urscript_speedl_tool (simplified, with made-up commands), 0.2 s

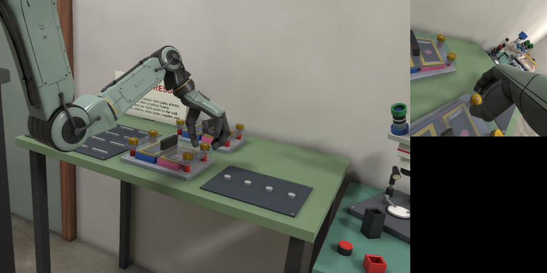R 32 364 1069, 2 100 1, 100 -2 6, 37, tips 19 28 148, 31 83 150, 8 84 149, -13 50 74. Camera 431, 3 31 95, 100 -8 0

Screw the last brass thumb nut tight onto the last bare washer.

speedl(in_tool([-0.004, 0.000, -0.010, 0.00, 0.00, 0.00]), a=5)
rq_move(178)
set_thumb([0.000, 0.000, 0.000])
set_index([0.000, 0.000, 0.000])
set_middle([0.000, 0.000, 0.000])
set_ring([-0.004, 0.001, 0.005])
